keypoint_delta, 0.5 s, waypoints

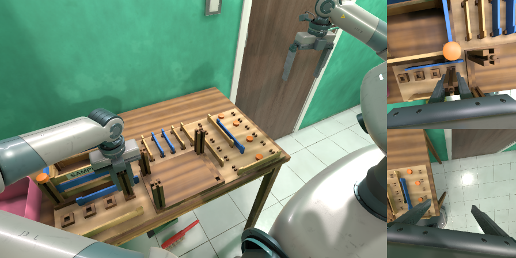R 437 449 807, 0 100 0, 98 0 19, 128. L -216 630 413, 0 100 0, 89 0 46, 30. Camera 713, 1 68 73, 100 -1 0

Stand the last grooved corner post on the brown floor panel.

R500500500 L500475500475500486526500513
